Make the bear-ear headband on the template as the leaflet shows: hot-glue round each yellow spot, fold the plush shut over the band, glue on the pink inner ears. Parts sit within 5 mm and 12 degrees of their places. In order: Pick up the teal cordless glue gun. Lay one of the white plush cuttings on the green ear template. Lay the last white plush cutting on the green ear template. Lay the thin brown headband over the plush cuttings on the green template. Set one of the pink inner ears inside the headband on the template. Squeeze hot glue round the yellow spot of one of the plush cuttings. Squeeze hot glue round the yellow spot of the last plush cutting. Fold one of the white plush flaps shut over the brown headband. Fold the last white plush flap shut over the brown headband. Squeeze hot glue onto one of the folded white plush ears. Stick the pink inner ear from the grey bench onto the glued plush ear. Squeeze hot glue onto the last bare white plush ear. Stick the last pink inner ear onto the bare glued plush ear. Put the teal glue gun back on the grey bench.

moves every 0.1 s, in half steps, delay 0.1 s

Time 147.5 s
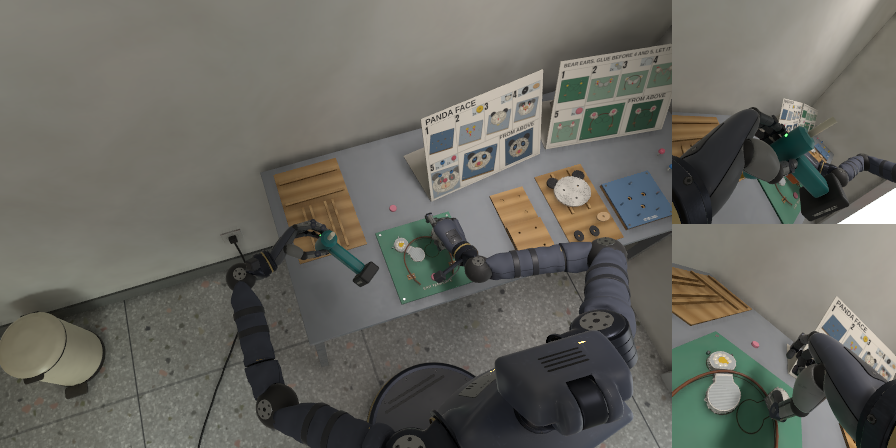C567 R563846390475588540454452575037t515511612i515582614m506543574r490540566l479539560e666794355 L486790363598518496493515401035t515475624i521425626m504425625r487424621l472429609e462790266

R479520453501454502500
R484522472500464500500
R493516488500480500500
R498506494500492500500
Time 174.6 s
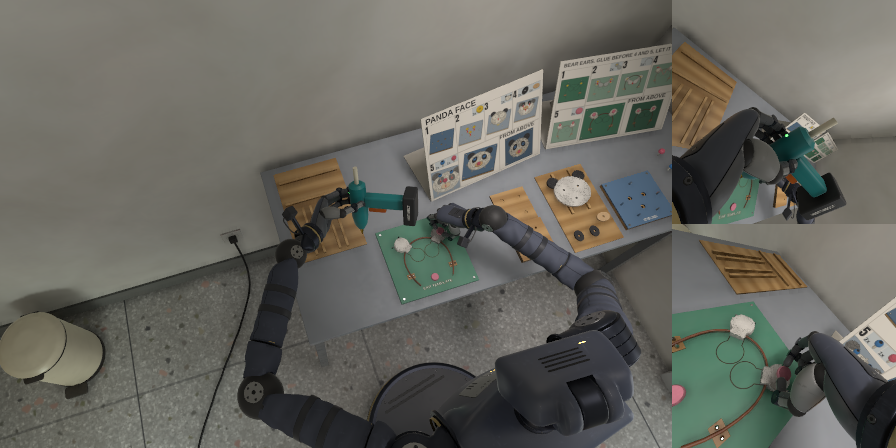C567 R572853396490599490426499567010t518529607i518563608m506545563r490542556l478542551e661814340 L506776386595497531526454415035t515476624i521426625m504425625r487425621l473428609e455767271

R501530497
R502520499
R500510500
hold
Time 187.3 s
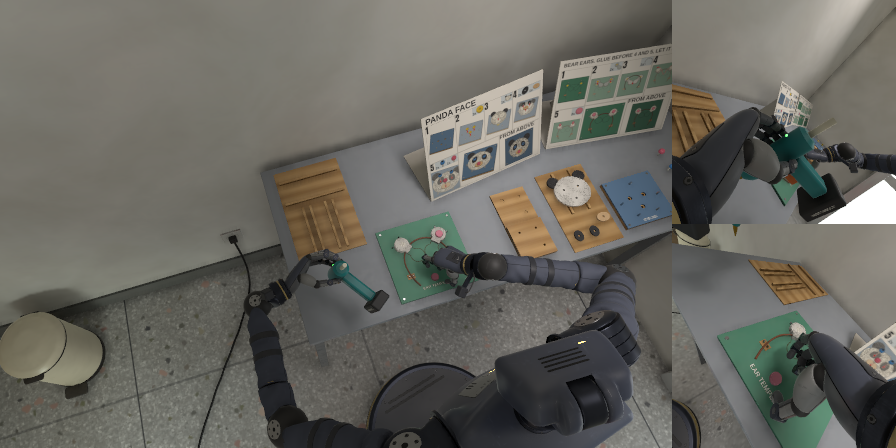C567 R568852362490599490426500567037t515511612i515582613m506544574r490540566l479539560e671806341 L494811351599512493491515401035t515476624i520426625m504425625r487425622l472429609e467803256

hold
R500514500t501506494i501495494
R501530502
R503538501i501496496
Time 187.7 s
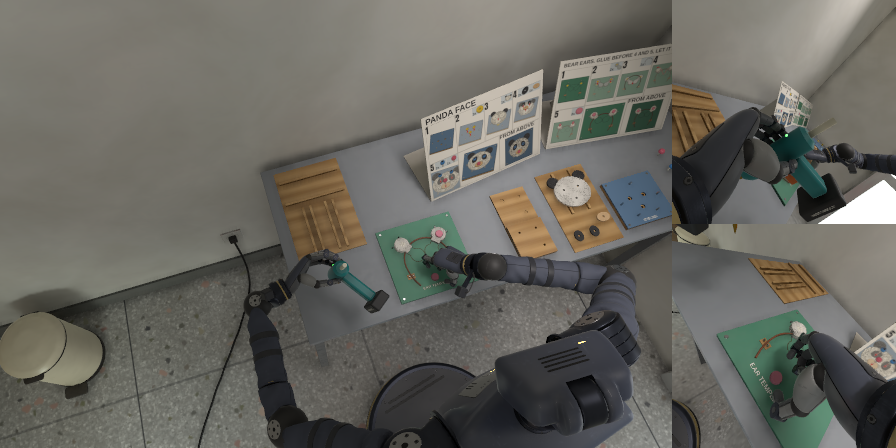C567 R568855362490599490426500567030t515516608i516578608m506544574r490540566l479539560e671807340 L494811351599512493491515401035t515476624i520426625m504425625r487425622l472429609e467803256

R503534501t501504498i501497499
R502528499t501505499i501494499m500500499r500500499l500500499
R500520500t500501500i500498500m500500501r500500501l500501500
R500512500t500504500i500496499m500500499r500500499l500500499
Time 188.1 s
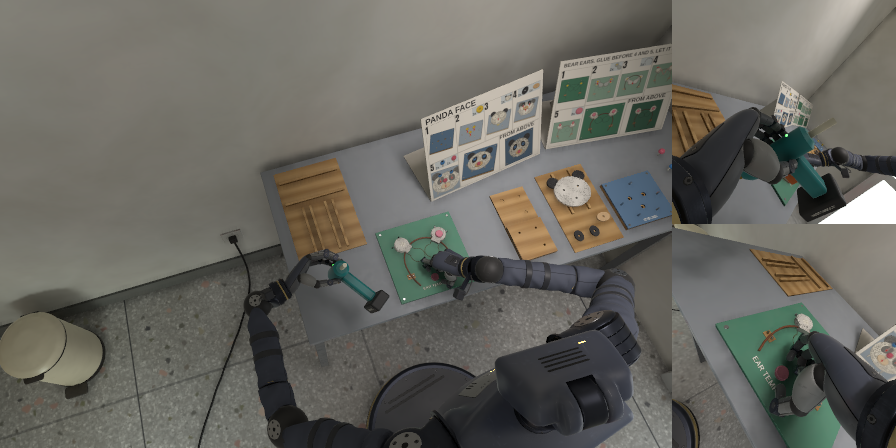C567 R568861362490599490426500567023t516520606i517573607m506544574r490540566l479539559e671808339 L494811351599512493491515401035t515476624i520426625m504425625r487425622l472429609e467803256

Rt500499500i500501500m500500501r500500501l500500501
hold
hold
Rt500503501i500496501
hold
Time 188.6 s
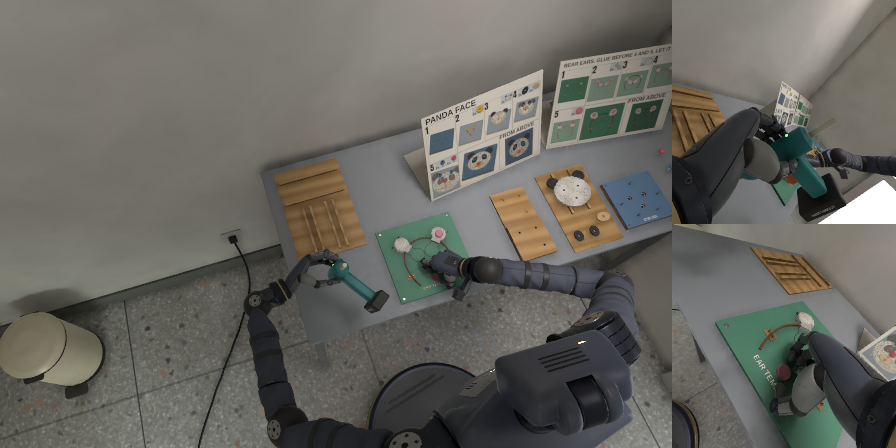C567 R568862362490599490426500567023t516520606i517573607m506544574r490540566l479539560e671808338 L494811351599512493492515401035t515476624i520426625m504425625r487425622l472429609e467803256

Rt501503500i501495500l500500499 Lt503459482i501524494r500506498l500502500
Rt501504500i501495500
Ri501495500
Ri500495500
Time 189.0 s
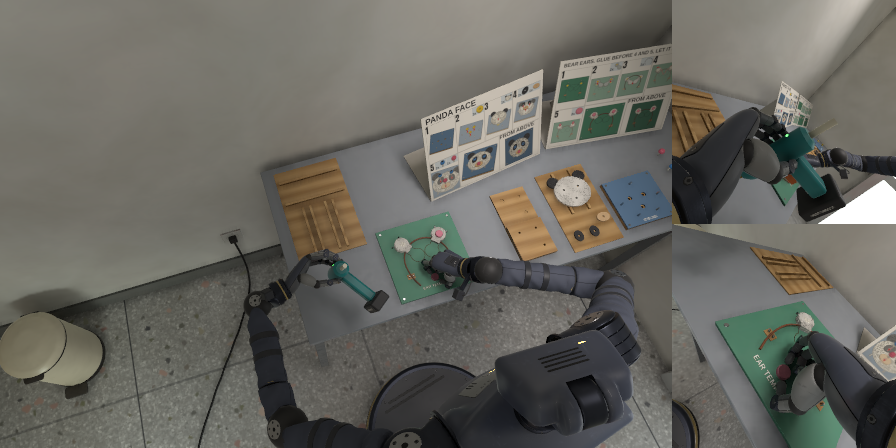C567 R568862362490599490426500567015t517525607i518566608m506544574r490540566l479539559e671808338 L494811351599512493492515401036t515476624i521426626m504425625r487425621l472428609e467803256

Rt500503500i500495500
Rt500503500i500495500
Rt501503500i501495500
Rt500500499i500499499
Rt500502498i500497498m500500498r500500498l500500499
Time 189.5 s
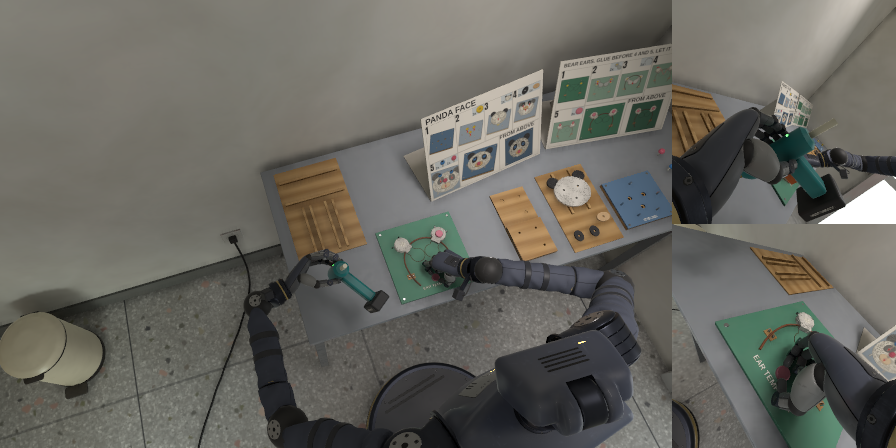C567 R568862363490599490426500567011t517527607i518562609m506544574r490540566l479539559e671808338 L494811351599512493491515401035t515476624i522426626m504425625r487425621l472428609e467803256

Rt500503498i500497498m500500497r500500497l501500497
R499494498t500504498i501496498m500500497r500500497
R499482498t500504499i501495498m500500497r500500497
R498464501500502500500t500504498i501494497m500500497r500500497l500500498
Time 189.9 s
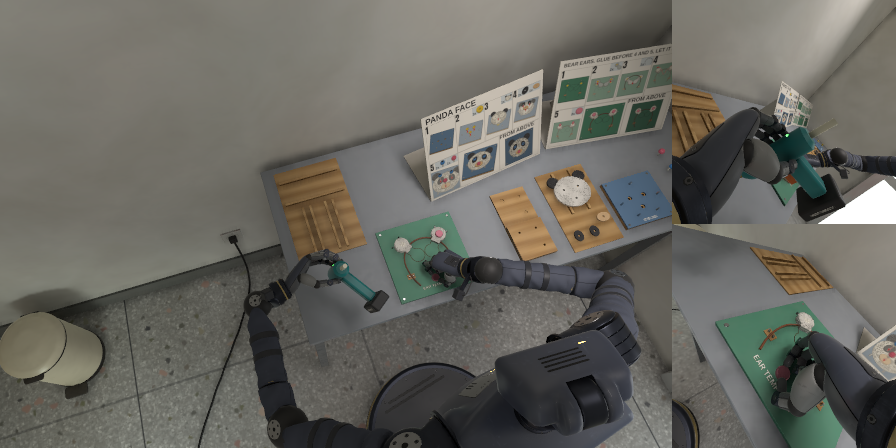C567 R568861362490599490426500567010t518528607i518563608m506544571r490540563l479539557e671808339 L494811351599512493491515401035t515476624i522426626m504425625r487425621l472428609e467803256

R495444504500504500500t500504498i501493497m500500497r500500497l500500498
R481442523500510500500t500505497i501492496m500500497r500500497l500501498
R456456552500520500500m500500497r500500497l501501498
R436472571499526498500
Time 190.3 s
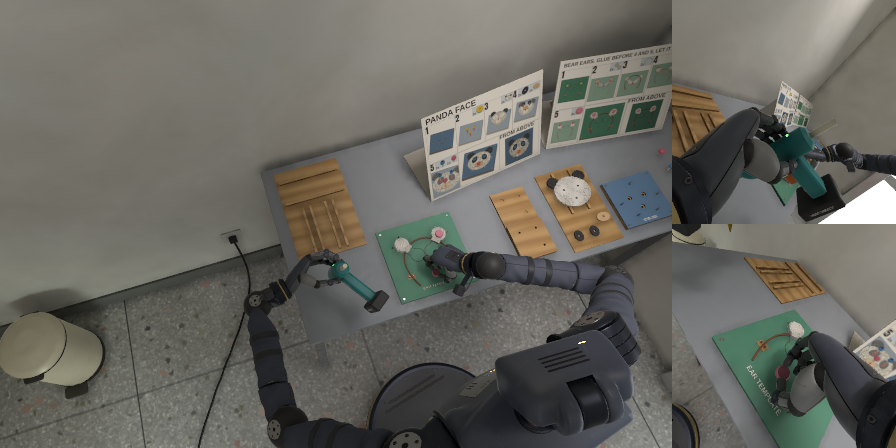C567 R565851366490599491430499571010t518529607i518563608m507544568r490540560l479540554e665809343 L494811351599512493491515401035t515476624i522426626m504425625r487425621l472428609e467803256

R426482577499528498500m500500497r500501498l500501498e403524533
R425488576500528500500
R427496570503528501500
R446512552503522501500m500501498r499501499l500501499
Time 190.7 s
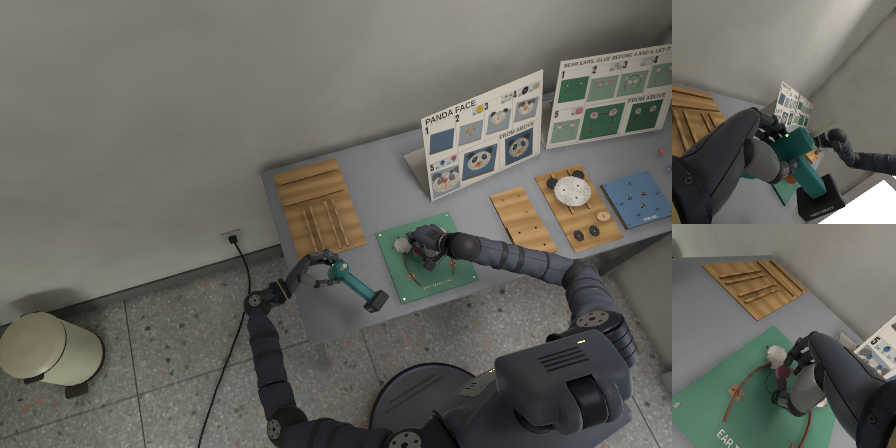C567 R550847382488599492446501584010t518529607i518563608m507544564r491541558l479541552e644813349 L493811351599512493492515401036t515476624i522426626m504425625r487425621l472428609e467803256

R472532526502512499500 Lt504459482r500505499l500503500
R492536507502506499500
R500522500i501492497r500501499
hold
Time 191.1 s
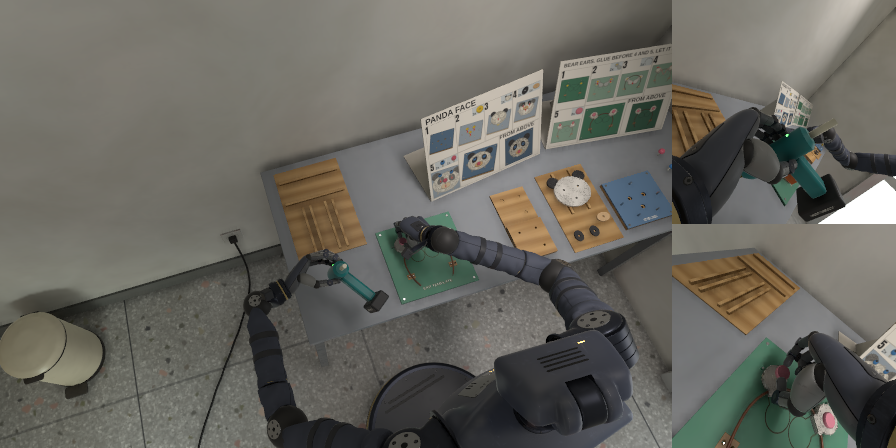C567 R544853388488599494453500589010t518529607i518563608m507545563r490541557l478542551e639816347 L494811351599512493492515401035t515476624i522426626m504425625r487425621l472428609e467803256

hold
hold
R500514500
R501528497
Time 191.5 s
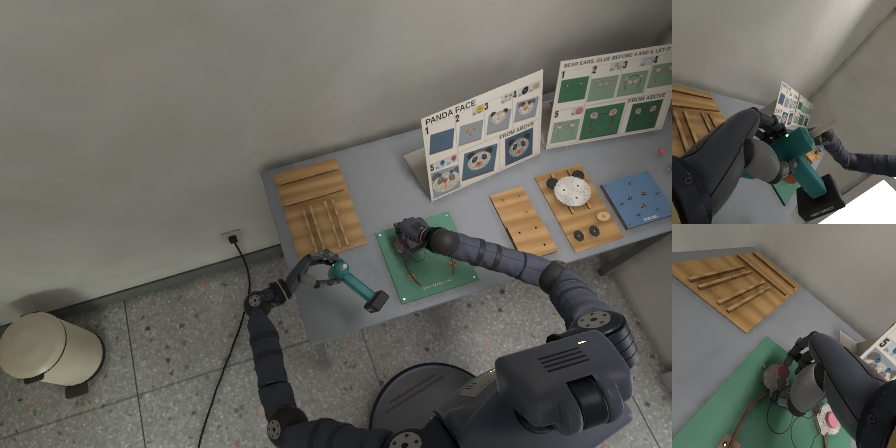C567 R544853388488599494454500589010t518529607i518563609m507545563r490542556l478542551e639816347 L494811351599512493492515401035t515476624i522426626m504425625r487425621l472428609e467803256

R501530497
R501522497
R500512500
hold
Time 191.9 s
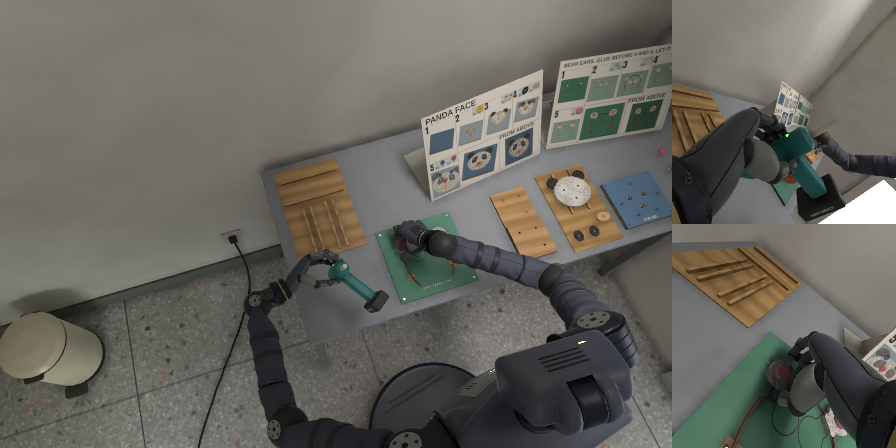C567 R544859388488599494454500589010t518529607i518563608m507545563r490542556l478542551e639817346 L494811351599512493491515401035t515476624i522426626m504425625r487425621l472428609e467803256

hold
hold
hold
R500502500t500502499i501496498 L501496502493492514500
R500500500t499500500i500499500 L501492502485482528500
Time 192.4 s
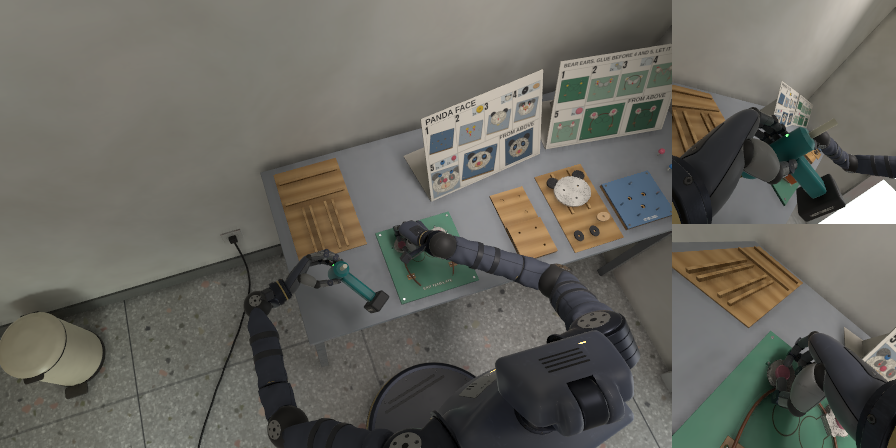C567 R544859388488599494454500589010t518529607i518563608m507545563r490542556l478542551e639817346 L494811351599515495493513401035t515476624i522426626m504425625r487425621l472428609e466802254

Rt500498500i500502500 L502486499482474540500t505459482l500504500
Rt500497500i500503500 L504486500478472548500
Rt500495501i500504500 L504484500481472549500
R502494499t499495500i499507500m500499503r500499502l500499501 L504484500486474546500
